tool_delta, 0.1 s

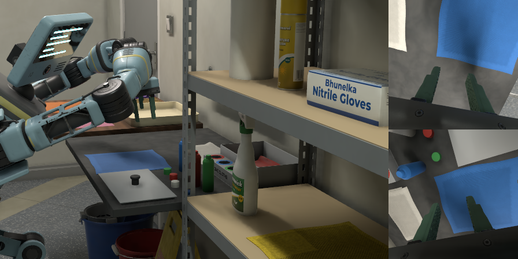R -156 400 1945, 13 99 4, -95 14 -29, 43. L -210 402 2130, 13 99 5, -95 14 -29, 43. Base. Camera 576, 0 22 98, 100 -1 0

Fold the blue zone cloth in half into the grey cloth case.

R500499501 L500499500500500500500 B475480524
